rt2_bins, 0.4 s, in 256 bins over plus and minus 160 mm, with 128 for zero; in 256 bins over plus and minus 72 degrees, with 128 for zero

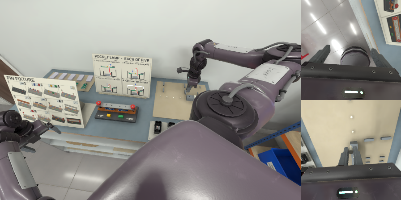R 254 -626 119, 0 -1 -100, 54 -84 1, 12. L 620 128 107, 0 0 -100, 0 -100 0, 110. Base. Head -49 52. Camera 102 -61 680, 40 -47 -79, -76 -65 0

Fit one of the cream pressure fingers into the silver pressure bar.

0 175 184 136 128 128 128 254 129 128 128 128 128 128 0 128 128 128 128 128
